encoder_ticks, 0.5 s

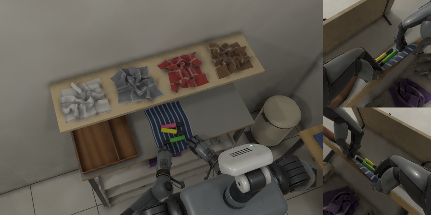R joints -3 40 -56 83 -114 -39 150, 431 -89 1, 67 25 -70, 66 24 71, 26, tips 17 26 123, 25 68 125, 6 68 125, -14 68 121. L joints 6 39 -67 88 -88 -41 128, 436 40 12, 59 -22 -78, -73 28 -63, 0, tips 17 -38 124, 24 -51 125, 6 -50 124, -13 -48 121. Torso joints 706. Base. Camera -73 291 1501, 44 -19 -88, -34 -94 3
2019,2509,1414,2995,755,1599,3758,26,17,26,123,25,68,125,6,68,125,-14,68,121,2111,2496,1281,3046,1048,1586,3508,0,17,-38,124,24,-51,125,6,-50,124,-13,-48,121,706,0,0,2048

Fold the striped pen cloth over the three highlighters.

2020,2500,1422,2994,765,1607,3741,13,18,38,121,25,62,124,6,64,124,-13,62,121,2112,2495,1281,3043,1048,1586,3509,0,18,-46,121,24,-45,123,6,-48,124,-13,-48,121,706,0,0,2048
